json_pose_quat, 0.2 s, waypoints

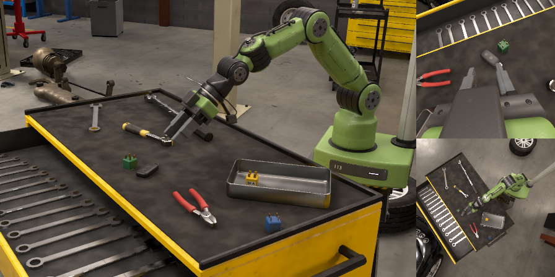R 527 -373 1158, 54 -47 -70, -66 -75 0, 43. Camera 1669 216 1655, -85 -37 -36, -41 91 2
{"arm": {"position": [0.527, -0.373, 1.158], "rotation": [0.136, 0.861, -0.325, 0.366], "gripper": 0.043}}

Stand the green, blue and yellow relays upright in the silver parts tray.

{"arm": {"position": [0.528, -0.426, 1.156], "rotation": [0.111, 0.877, -0.264, 0.385]}}
